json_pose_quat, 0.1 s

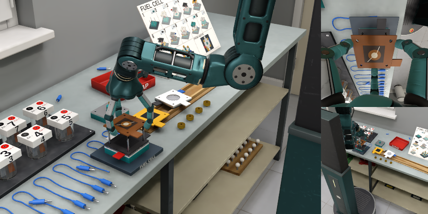R 385 122 108, 0 0 -100, -87 49 0, 94, tips 0 -60 153, 49 29 152, -42 24 152. Base. Camera -341 933 744, 53 -70 -48, -80 -60 0
{"arm": {"position": [0.385, 0.122, 0.108], "rotation": [0.000, -0.507, 0.862, -0.001], "gripper": 0.094, "thumb": [0.000, -0.060, 0.153], "index": [0.049, 0.029, 0.152], "middle": [-0.042, 0.024, 0.152]}, "base": [0.000, 0.000, 0.000]}

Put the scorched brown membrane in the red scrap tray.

{"arm": {"position": [0.385, 0.122, 0.117], "gripper": 0.079, "thumb": [0.000, -0.046, 0.152], "index": [0.033, 0.015, 0.150], "middle": [-0.033, 0.015, 0.151]}}
